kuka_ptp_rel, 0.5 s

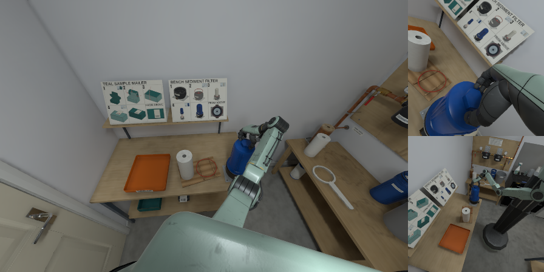R joints 110 49 63 33 -93 -57, -51 -695 375, 0 0 -100, 70 -72 0, 68, tips 19 12 148, 27 99 150, 5 99 149, -16 100 146. Torso joints 799. Base. Head -75 46. Camera 51 -78 1020, 19 -67 -72, -96 -27 0

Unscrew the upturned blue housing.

PTP_REL {A1 -1.84, A2 -6.18, A3 12.09, A4 -8.75, A5 4.34, A6 20.29}
GRIP(68.1)
